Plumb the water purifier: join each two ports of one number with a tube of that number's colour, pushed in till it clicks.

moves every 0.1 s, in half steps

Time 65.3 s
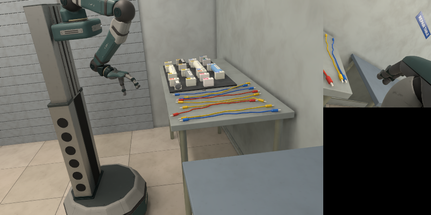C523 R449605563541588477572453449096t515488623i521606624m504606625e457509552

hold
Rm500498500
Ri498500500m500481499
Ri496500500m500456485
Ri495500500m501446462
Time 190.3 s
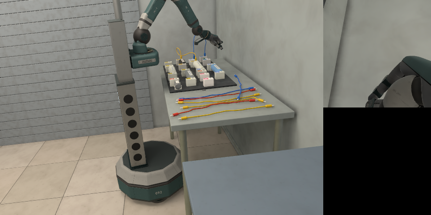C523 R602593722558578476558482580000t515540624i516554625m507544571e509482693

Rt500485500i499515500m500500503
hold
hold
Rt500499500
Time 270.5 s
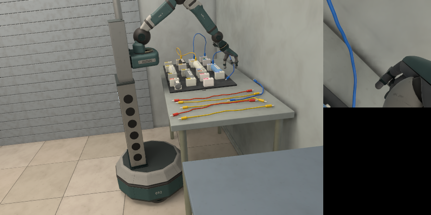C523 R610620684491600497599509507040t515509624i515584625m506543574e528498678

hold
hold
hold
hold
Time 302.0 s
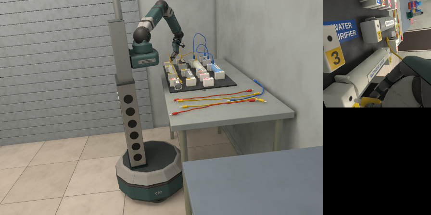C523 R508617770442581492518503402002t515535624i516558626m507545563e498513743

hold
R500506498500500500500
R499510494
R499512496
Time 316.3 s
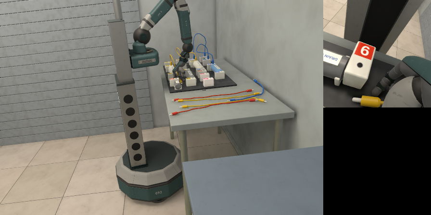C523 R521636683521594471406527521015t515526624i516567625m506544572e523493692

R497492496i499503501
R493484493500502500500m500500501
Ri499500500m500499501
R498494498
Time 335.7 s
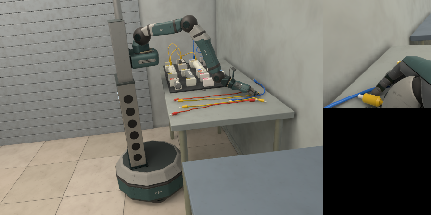C523 R625641602579557520527497404011t516528624i515566625m507543574e537537638

Rt499505500i500495500
Rt499505500i500495500
Rt499504500i500495500
Ri500498500
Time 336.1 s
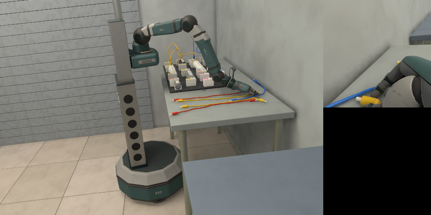C523 R625641602579557520527497404004t516533625i515561626m507543574e537537638

Rt499504498i501496498
Rt499508497i501492497m500500497
Rt500506498i501494498
R500502500t500504499i501496499m500500497
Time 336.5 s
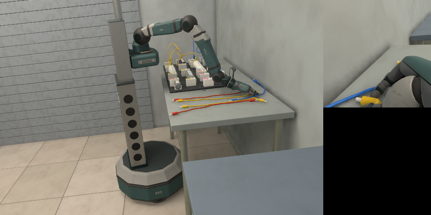C523 R625641602579557520527497404003t516534624i516560625m507543572e537537638

Rm500500497
Rt499504499m500500497
Rm500500497
Rt499505499i500495499m500500497
Rt499506498i500494498
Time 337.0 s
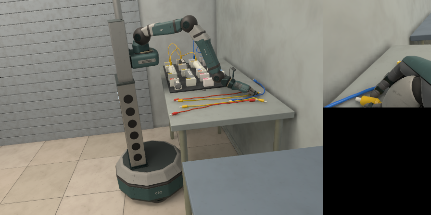C523 R625641602580557520527497404003t517534624i516560625m507544568e537537638

Rt499507498i501492498m500500497
Rt499508497i501491497
Rt500509497m500501498
Rt500510497i502490497m500501498
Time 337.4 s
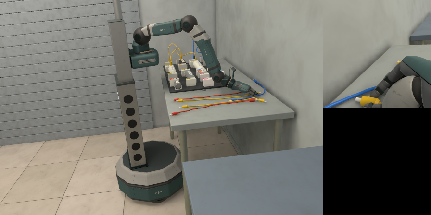C523 R625641602579557520527497404003t517534624i516559625m507544565e537537638

R500498500
R500480502t500514495i502487495
R497458509502500502500t500510497i501491497
R487436532507498507500t500506498i500495498
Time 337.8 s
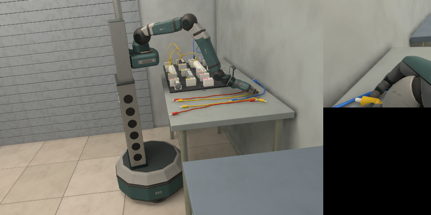C523 R625638603579557521527498404002t516534624i516559625m507545563e536533638

R477424558514496512500
R470420580519496515500i501493498
R468420590523496519500t501508498i501491497
R467424598526498526500t502509498i502490497
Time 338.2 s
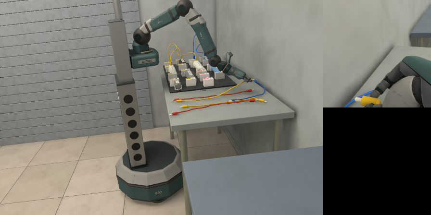C523 R619622617573562530528512405003t515534624i516559625m507545563e531512646

R466428603529498532500t502511497i502489496
R465438607532500537500t502513496i502488496
R465446609535504543500t502514495i502486495
R467456607534506547500
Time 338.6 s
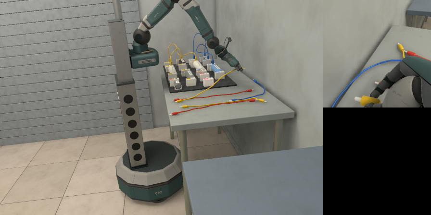C523 R611610638557569544521539410002t516535624i516559625m507545563e522494657

R468462602530508550500
R469470598527508552500
R471474596523510555500
R467478598517510556500
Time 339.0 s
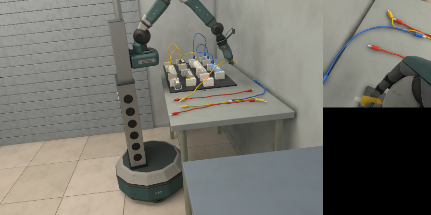C523 R603603657535576554497559419002t516535624i516559625m507545563e518488666

R459480600513508557500
R446484604507508558500
R436488604503506556500
R425494599498502553500
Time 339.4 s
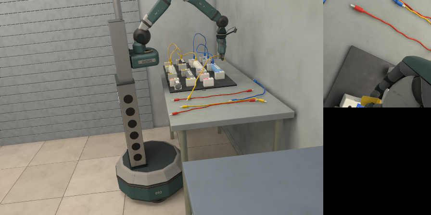C523 R592600678508581558469557424002t515535624i516559625m507545563e520490674

R416498595494500548500
R411504589491498544500
R410506585490494540500t504513496
R408508584488490538500
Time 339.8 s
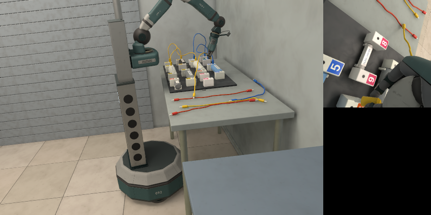C523 R573601697482583553455541421002t515535624i516559625m507545563e521491684

R408508584484488537500
R407508586481486535500
R410510585479484534500
R415518578478482530500
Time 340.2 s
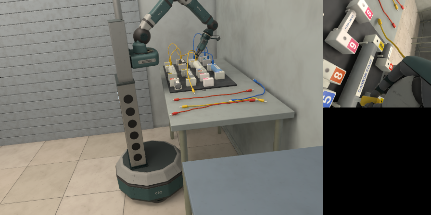C523 R553602714458582539456519412002t516535624i516559625m507545563e521494697

R426530569481482523500
R445544551488484514500
R463552534493488507500
R477552520499492504500t503509497i501491497m500500499
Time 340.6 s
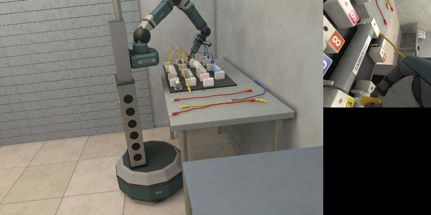C523 R541610725446580525465505407002t516535624i516559625m507545563e522501710

R484546513500494502500t503505499i501495499
R491530508500496500500m499500500
Rm500500501
hold
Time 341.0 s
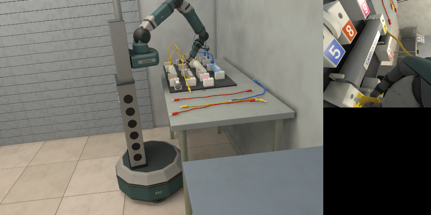C523 R538617727444580523468505405003t517534624i516560626m506545563e523505713

hold
hold
R497504496
R497510492
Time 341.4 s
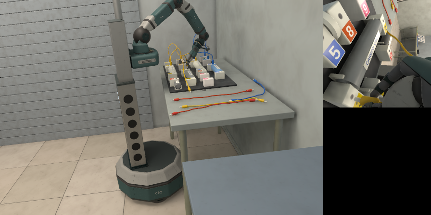C523 R538617727444580523468505406003t517534624i516560626m507545563e523504713

R497510494500500500500
R500508498500500500500
R500508500
R500508500
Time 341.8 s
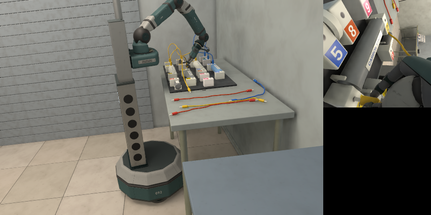C523 R538619726444580524467505406003t517534624i516560626m507545563e524505713

R500508500498502500500
R500506502494502501500
R502506502494504501500
R502506502494504501500
